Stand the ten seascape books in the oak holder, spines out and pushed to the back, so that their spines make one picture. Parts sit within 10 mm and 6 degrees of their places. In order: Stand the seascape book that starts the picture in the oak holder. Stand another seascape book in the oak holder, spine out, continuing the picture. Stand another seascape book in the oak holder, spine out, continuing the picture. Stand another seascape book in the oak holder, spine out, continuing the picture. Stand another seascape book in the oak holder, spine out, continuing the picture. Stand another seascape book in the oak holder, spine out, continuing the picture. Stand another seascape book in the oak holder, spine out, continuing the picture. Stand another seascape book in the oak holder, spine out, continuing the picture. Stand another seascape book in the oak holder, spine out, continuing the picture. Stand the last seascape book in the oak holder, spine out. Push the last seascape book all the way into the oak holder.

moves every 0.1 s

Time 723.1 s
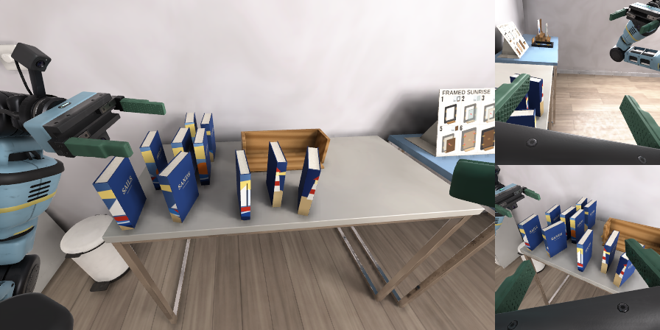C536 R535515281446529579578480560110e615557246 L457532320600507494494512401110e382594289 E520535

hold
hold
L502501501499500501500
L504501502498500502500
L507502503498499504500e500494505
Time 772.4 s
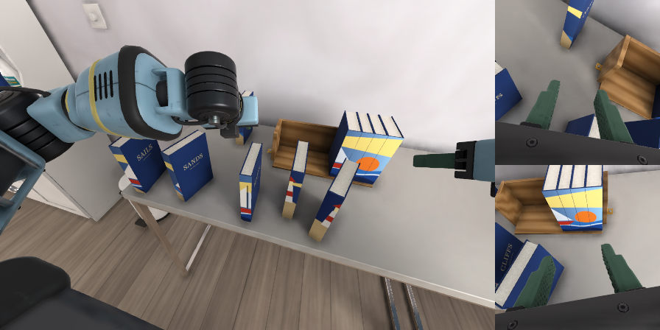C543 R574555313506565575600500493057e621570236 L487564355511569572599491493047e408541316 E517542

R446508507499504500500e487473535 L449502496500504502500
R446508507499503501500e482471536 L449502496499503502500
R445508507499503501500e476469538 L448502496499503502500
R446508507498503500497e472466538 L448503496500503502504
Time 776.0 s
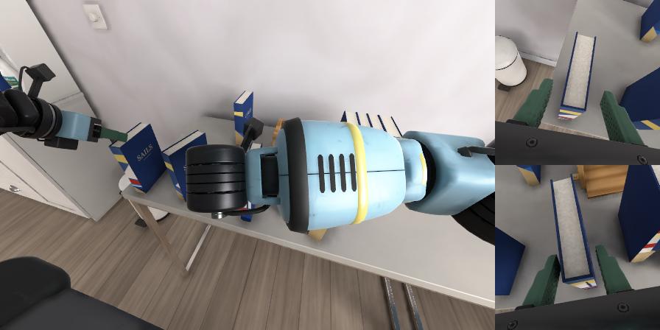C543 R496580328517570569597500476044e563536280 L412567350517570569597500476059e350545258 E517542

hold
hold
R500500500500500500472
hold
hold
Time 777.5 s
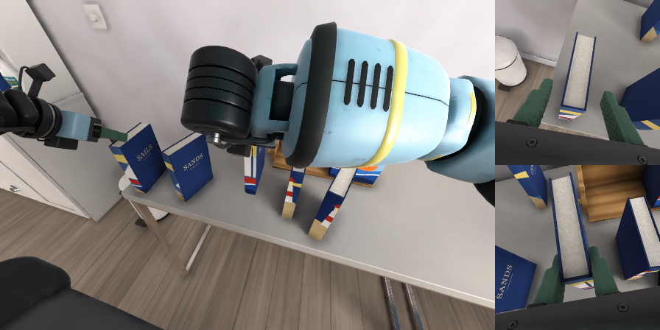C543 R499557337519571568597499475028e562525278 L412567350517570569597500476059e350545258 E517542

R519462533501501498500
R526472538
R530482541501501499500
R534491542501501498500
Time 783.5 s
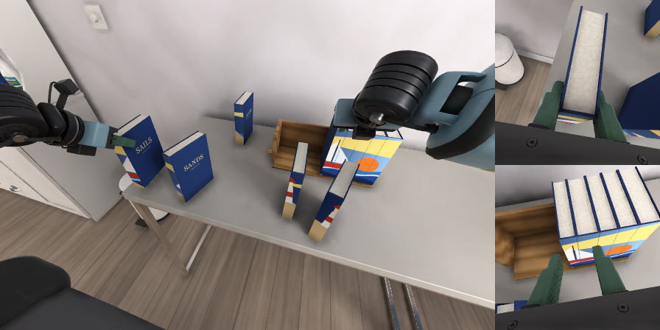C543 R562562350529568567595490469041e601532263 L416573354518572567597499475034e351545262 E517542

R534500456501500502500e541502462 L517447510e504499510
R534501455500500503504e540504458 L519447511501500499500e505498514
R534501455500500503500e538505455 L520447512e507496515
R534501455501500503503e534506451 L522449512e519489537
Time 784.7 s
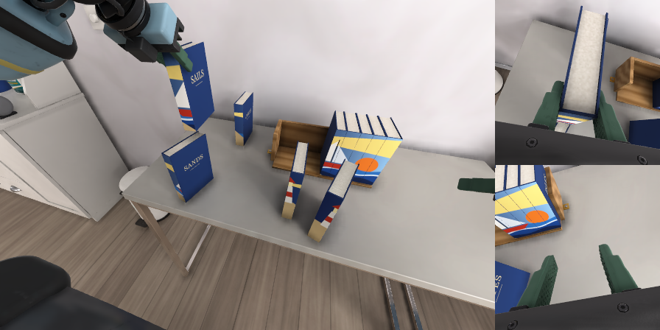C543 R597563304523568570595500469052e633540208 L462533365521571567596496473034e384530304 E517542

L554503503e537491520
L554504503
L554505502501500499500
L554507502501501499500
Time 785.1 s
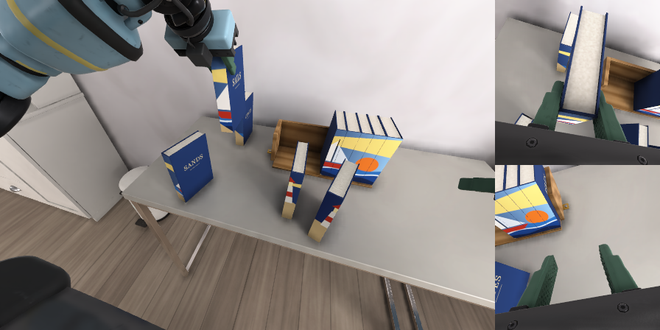C543 R597562304523568570595500469052e633539208 L485535366523571567596495473034e401526312 E517542

L553510502501501499500
L552513503501501498500
R500500499 L551516503e540503508
L549519503e541504506
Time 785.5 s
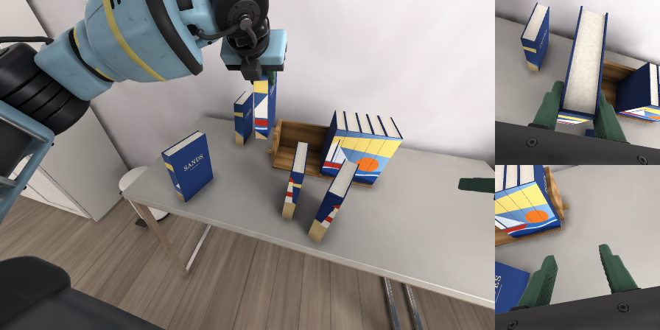C543 R597562304523568570595500469052e633539208 L505541368525571567596494472034e420527317 E517542

L548522503500501499500e540505504
L547526503
L544528503
L542532503501500499500
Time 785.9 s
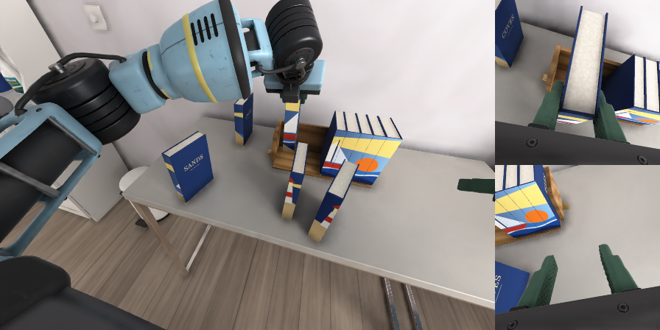C543 R597563304523568570595500469052e633539208 L528555369526571566595493471034e438531318 E517542

L540533504
L538536504501501499500
L535537504
L531536503501501499500
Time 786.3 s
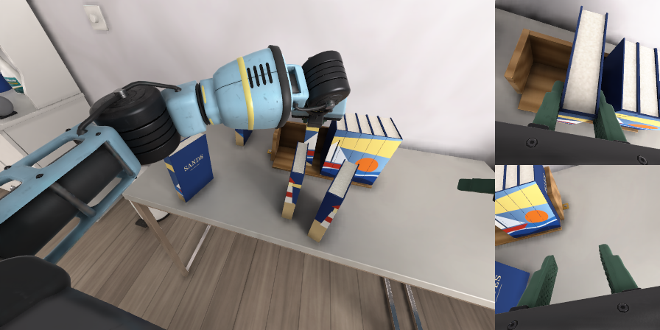C543 R597563304523568570595500469052e633539208 L544571371527570566595492470034e454539316 E517542

L522527502
L513518502
L505507501
hold
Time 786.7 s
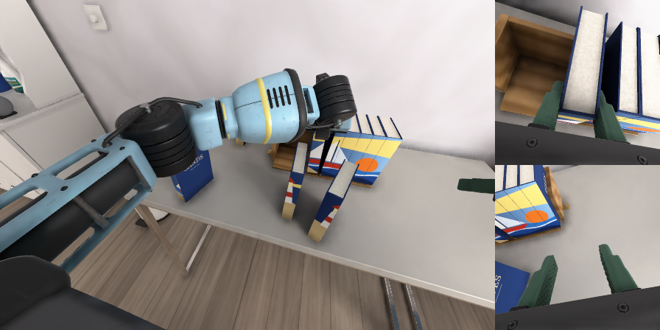C543 R597563304523568570595500469052e633539208 L550578371527570566595491470034e461544314 E517542

L499498500
hold
L500498500501500499500
hold
L502500502501500498500
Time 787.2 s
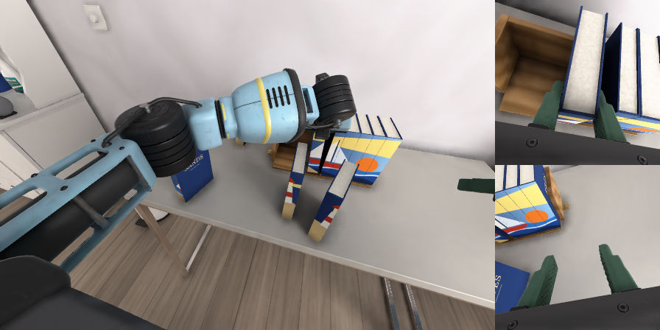C543 R597563304523568570595500469052e633539208 L550578372528570566595491470034e460544314 E517542

L506503506500500497500
L508505507500500497500
L506505504501500498500
L502504501501500499510
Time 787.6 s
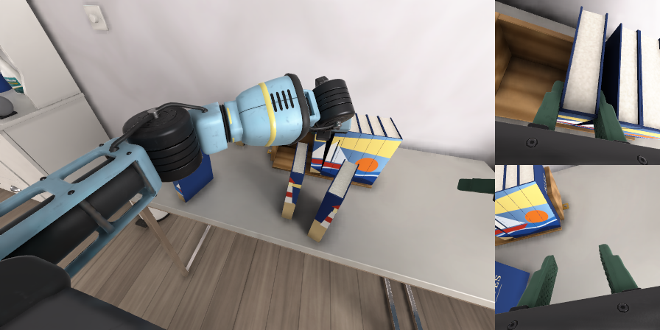C543 R597563304523568570595500469052e633539208 L552580374530570565595488470034e463546313 E517542

L501502500500500499504
hold
hold
hold
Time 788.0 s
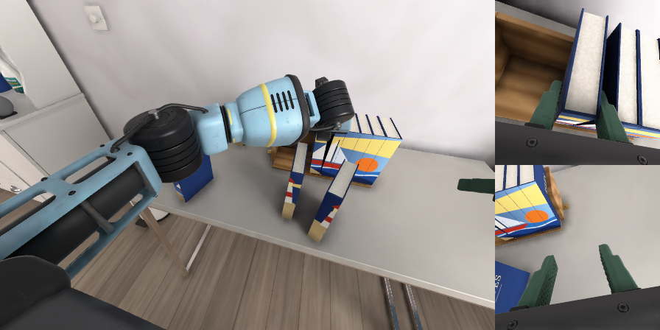C543 R597563304523568570595500469052e633539208 L552581374530570565594487470038e463546313 E517542

hold
hold
L497493493
L495485486
L493474476
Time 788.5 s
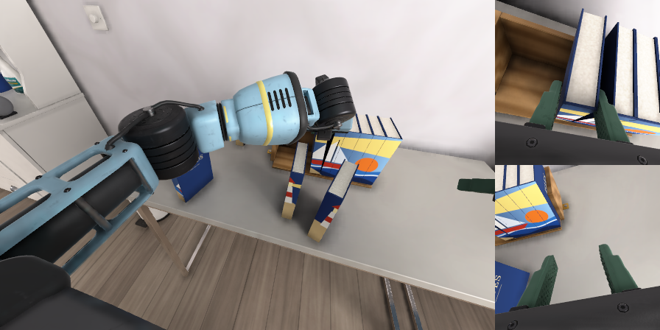C543 R597563304523568570595500469052e633539208 L551577371530569565595487470038e461545314 E517542

L487470471
L473479476501502501500
L459492485501503502504e454493511
L451500490500504502500e448498510
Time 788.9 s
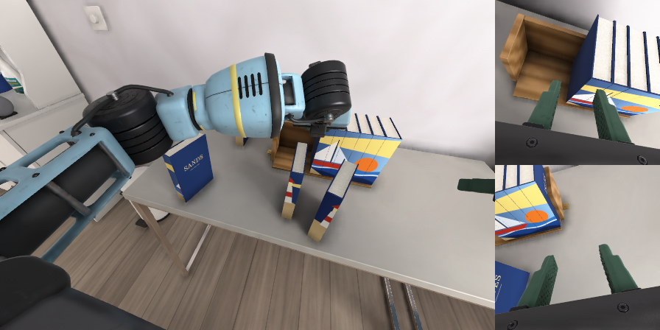C543 R597563304523568570595500469052e633540208 L543569362531569566594488468040e447540318 E517542

L449500490500504502500e444499506
L449501489500504502500
L449499490500505501503
L449503490500505502500
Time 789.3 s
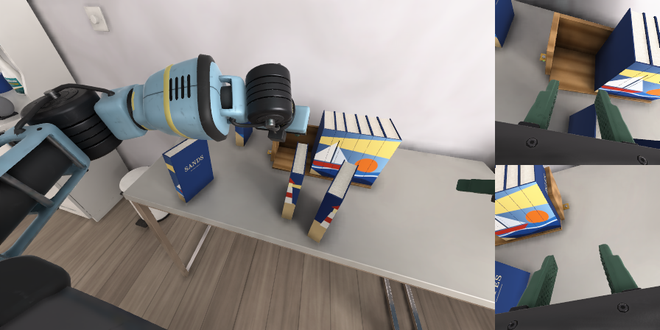C543 R597563304523568570595500469052e633540208 L522569357533569564592491462045e424541320 E517542

L448500490500504502500
L449500489500504502500e446499487
L449500490500504502504
L449500490501504502500
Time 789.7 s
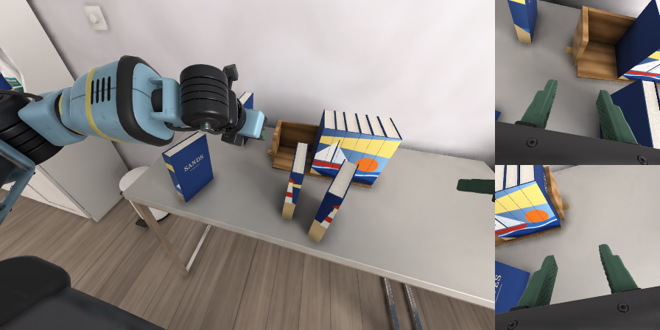C543 R597563304523568570595500469052e633540208 L497569352536569562589493456049e401541314 E517542

L449500490501504502500
L449501489500504502500
L450501489500504502503
L450500490500504502500
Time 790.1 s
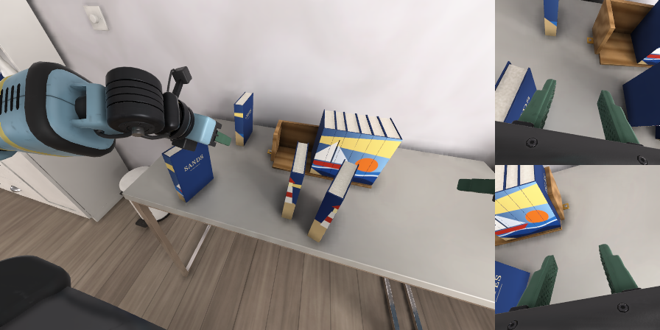C543 R597563304523568570595500469052e633540208 L475569348538569561587496450052e379543302 E517542

L450500490500504502500
L451500490501504501500
L454500490501504501500
L466500493500503501500
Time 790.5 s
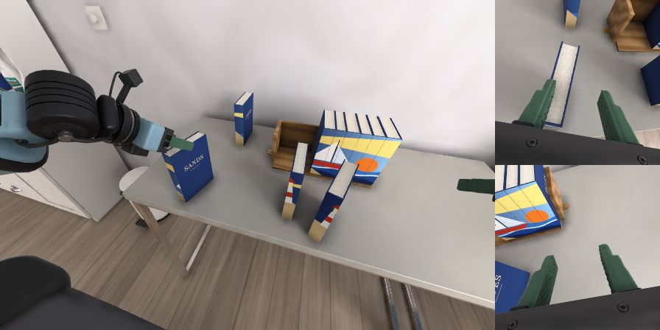C543 R597563304523568570595500469052e634540208 L454568343541569560583499445052e361544283 E517542

L478500496500502501503
L490500499
hold
hold
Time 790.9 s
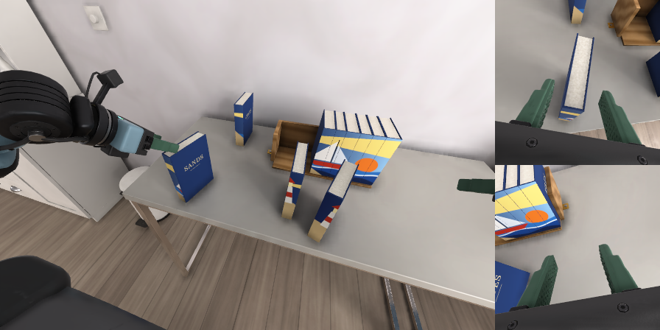C543 R597563304523568570595500469052e633540208 L448568342541570559582499443055e357544276 E517542

hold
hold
L502508502500500500491
L504517504
L505527505
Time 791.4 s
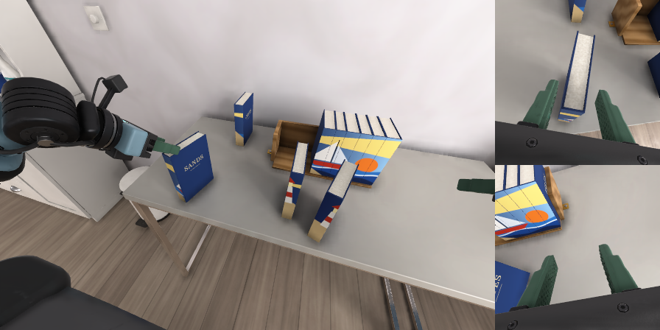C543 R597563304523568570595500469052e633540208 L449572343541570559582499443046e358545277 E517542

L504532505
L503526503
L502516502500500501500
L501508501
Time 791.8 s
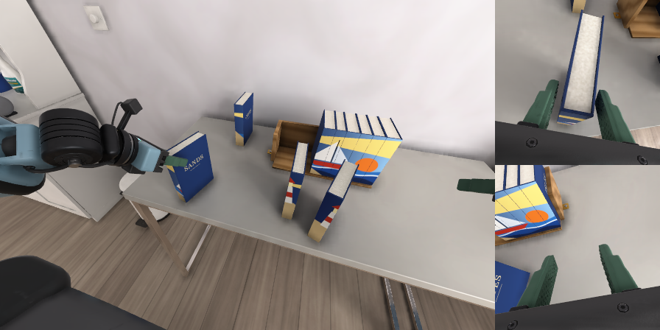C543 R597563304523568570595500469052e633540208 L450582345541570559582500443046e358547279 E517542

hold
hold
L500500500500500500473
hold
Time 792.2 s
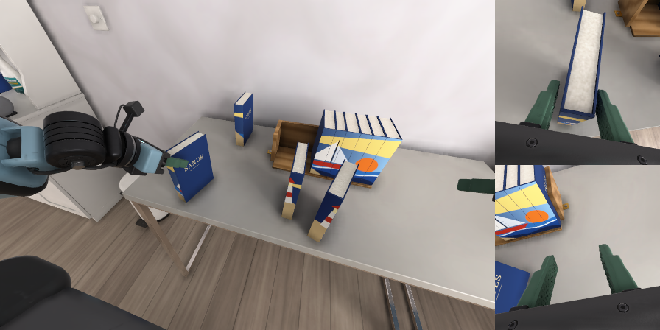C543 R597563304523568570595500469052e633540208 L450583345541570559582500443036e359548279 E517542

L500500500
hold
hold
hold
L501492501
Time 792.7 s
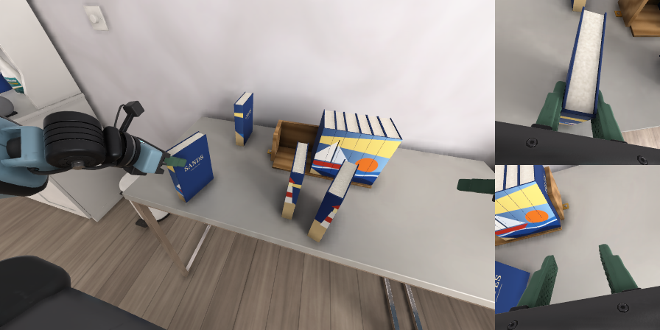C543 R597563304523568570595500469052e633540208 L450583345540570559582500443030e359548279 E517542

L504483503
L517471511500499499500e512492521
L529465517501497498500e524489534
L536463521501497498500e531488539
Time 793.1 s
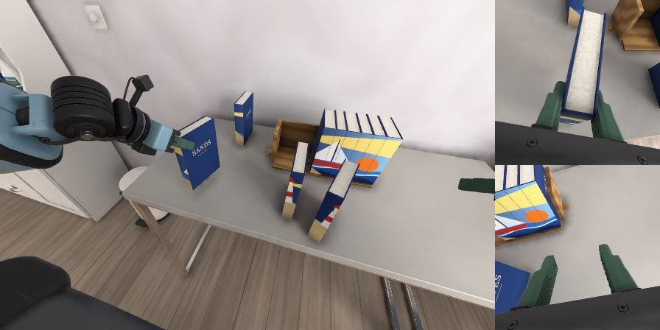C543 R597562304523568570595500469052e633539208 L458571350539571559584499446030e364544287 E517542

L539467521501497498500e535489538
L542469520501497498500e539488537
L545472518501496498500e543487535
L547475516501496498500e545487532
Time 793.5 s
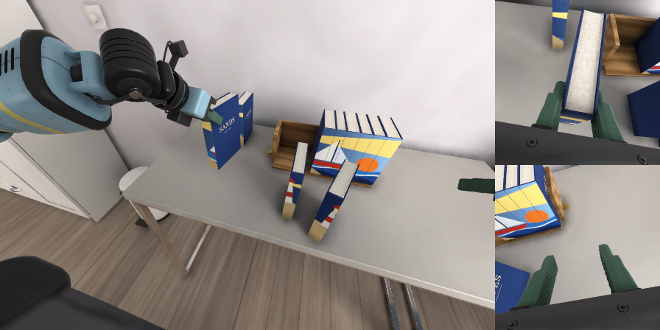C543 R597563304523568570595500469052e633539208 L474561358537571560586497450030e382539304 E517542

L548476514501497498500e548487527
L548477514501497498500e547485522
L548478514501497498500e548484518
L549480514500496498500
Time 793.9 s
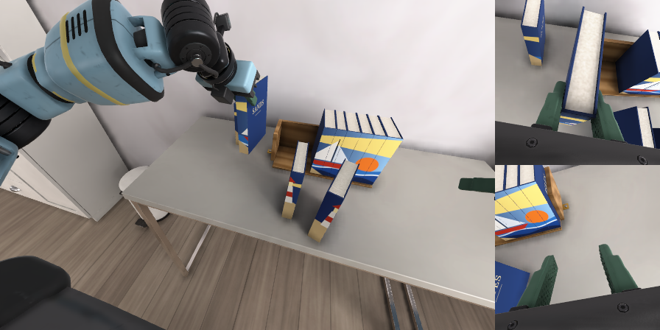C543 R597562304523568570595500469052e633539208 L498550365535570562589496455030e403532314 E517542

L550483514500496498500
L551491514501495498500
L551499513501495498500
L549511511501496498500
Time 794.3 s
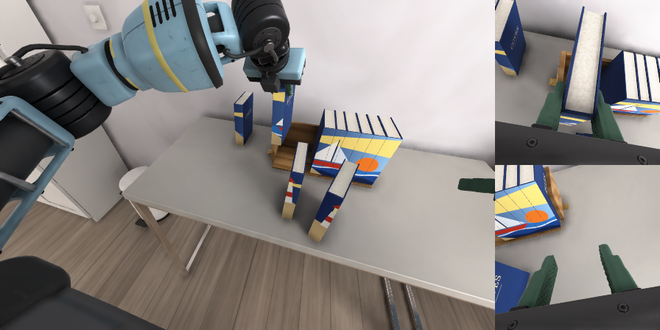C543 R597563304523568570595500469052e633539208 L520548371532570564592493461030e427529318 E517542

L545523509500496498500
L539534507500496498500
L533541506501496498500
L526545504501497499500e524519498
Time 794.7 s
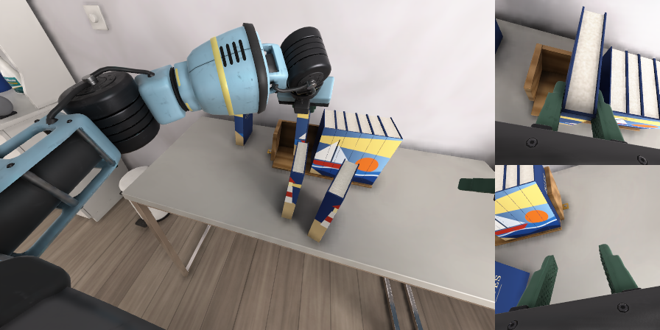C543 R597563304523568570595500469052e633539208 L537564373529570565594491467030e445535318 E517542

L520545501500497499500
L513535500
L508524500500499499500
L503510500
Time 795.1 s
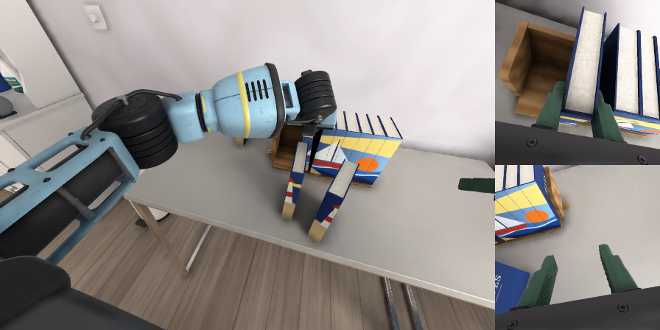C543 R597563304523568570595500469052e633539208 L542577374528570565595490470030e452542317 E517542

hold
hold
hold
hold
L504503506502500497500
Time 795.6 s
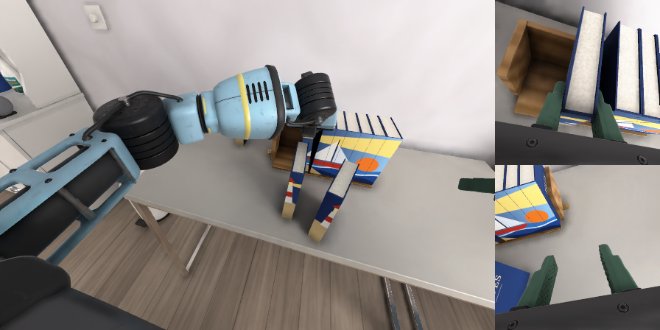C543 R597563304523568570595500469052e633539208 L542578374529570566595490470030e452542317 E517542

L508507511502500496500
L507509508501500497500
L504506503501500499510
L503503501501500499504
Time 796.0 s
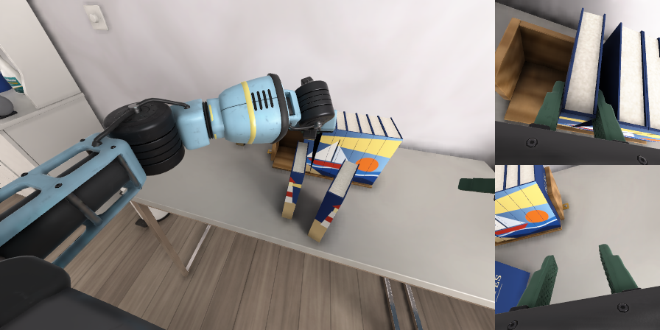C543 R597563304523568570595500469052e633539208 L545581377530569566595487470032e455545316 E517542

hold
L501502500
hold
hold
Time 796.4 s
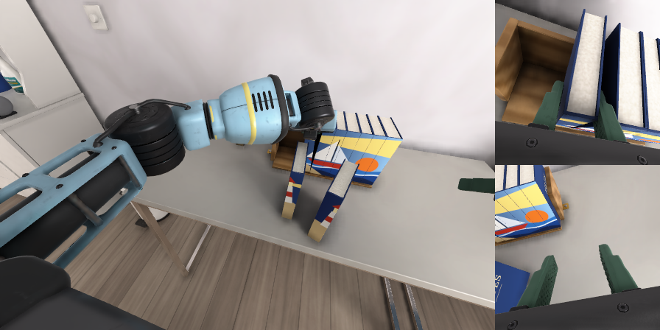C543 R597563304523568570595500469052e633539208 L545581377531568567594487470034e455545316 E517542

hold
L497494493
L495485485
L491473475
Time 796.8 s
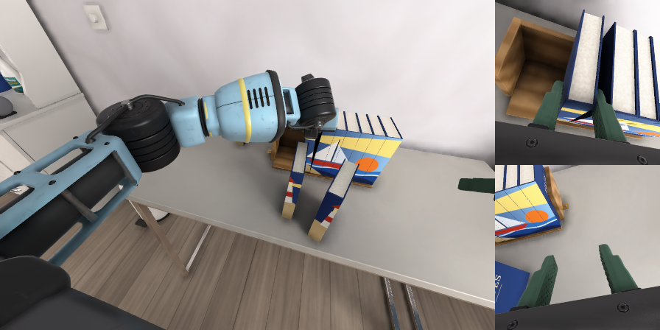C543 R597563304523568570595500469052e633539208 L544577373531568567594487470034e453544317 E517542

L487467472500500500504
L478472494501500501500
L469482522502500502504
L463488538503500502500e472493503
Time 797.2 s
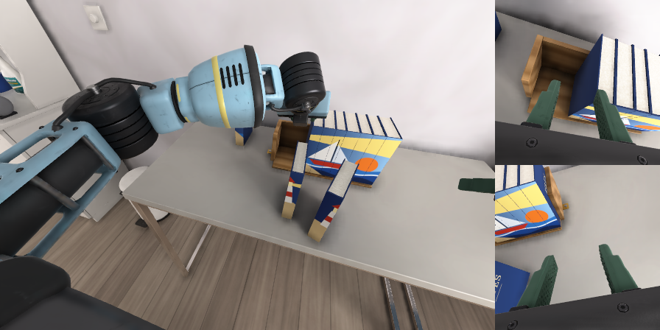C543 R597563304523568570595500469052e633539208 L535567372530567568595488470042e443539319 E517542

L462490540503500501504
L462492540504500502500
L462496540504500502504
L462497540504500502500
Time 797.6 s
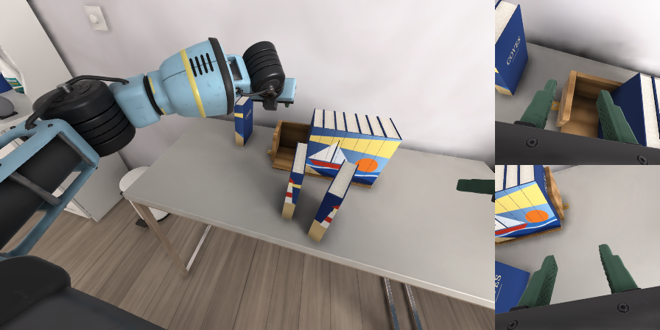C543 R597563304523568570595500469052e633540208 L519564389529564571595492469050e433538320 E517542

L461500540503500502504
L462503540503500502500
L462505540504500501504
L463508538504500501500
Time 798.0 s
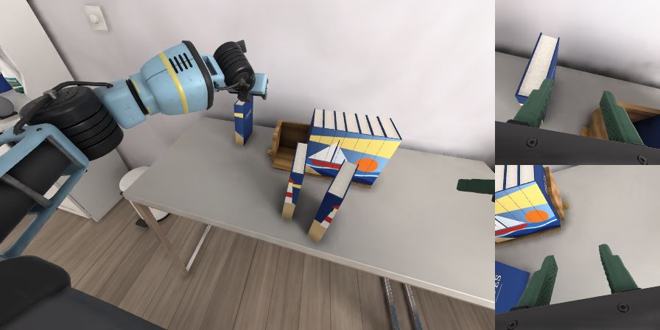C543 R597563304523568570595500469052e633540208 L500566409527561575595497468058e426541320 E517542

L466509535503500502500
L474508527503500502500
L483505518
L492502508501500500500
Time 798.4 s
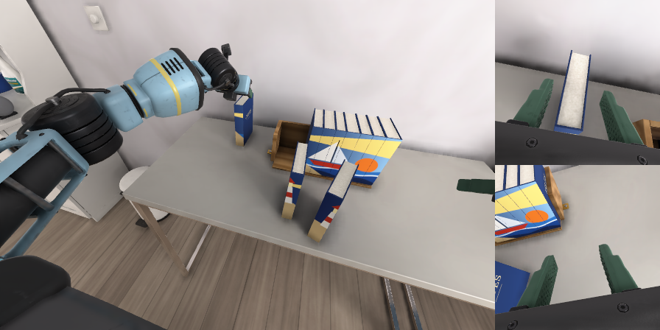C543 R597563304523568570595500469052e633540208 L490569419526559577595500468058e425544320 E517542

hold
hold
L500500500
L500501500500500500493
L502508502
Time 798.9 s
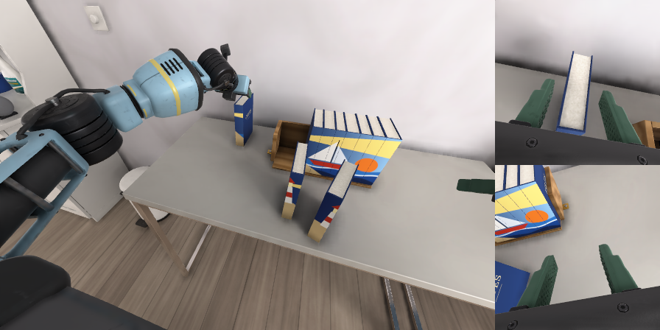C543 R597563304523568570595500469052e633540208 L490569419526558577595500468056e425544320 E517542

L504518503
L504528504501500500500
L503532505
L502526505e506509500
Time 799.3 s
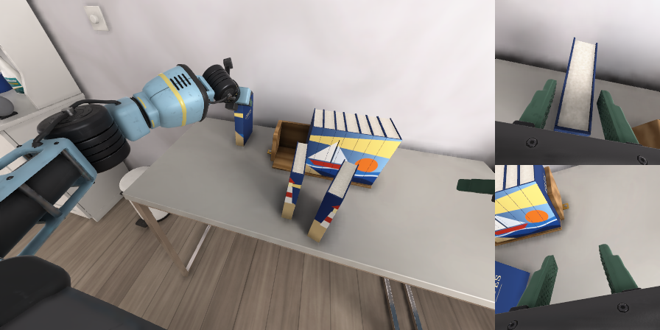C543 R597563304523568570595500469052e633540208 L492579421526558577595500468051e427549320 E517542

L501517503
L500507501
hold
hold
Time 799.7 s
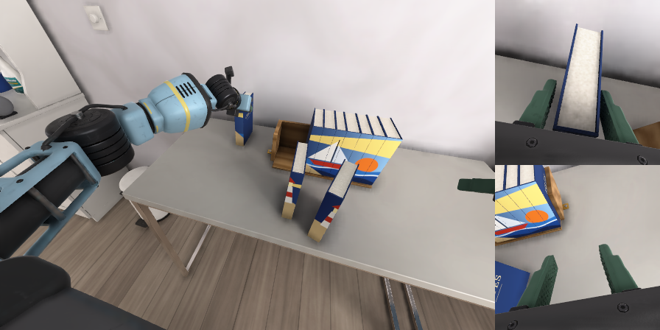C543 R597563304523568570595500469052e633539208 L492583422526558577595500468051e428550320 E517542

L500500500500500500473
hold
hold
hold
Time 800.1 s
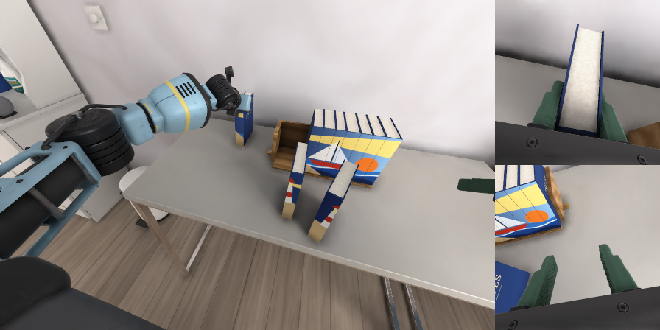C543 R597563304523568570595500469052e633539208 L492583422526558577595500468035e428550320 E517542

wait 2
L501492499
L502482497
L506465488500500499500
L509453478
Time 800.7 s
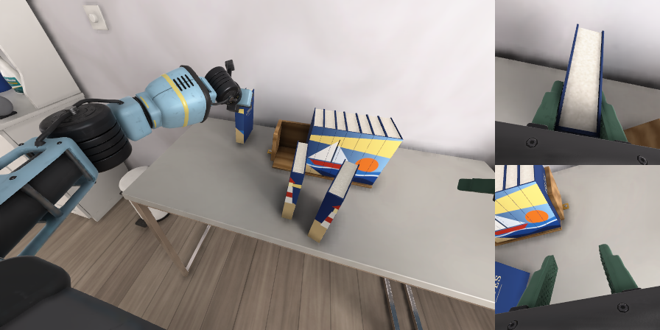C543 R597563304523568570595500469052e633539208 L493577419526559577595499468035e427547319 E517542

L511448473
L513450471501500499500
L518455469501500498500
L525461467501500498500
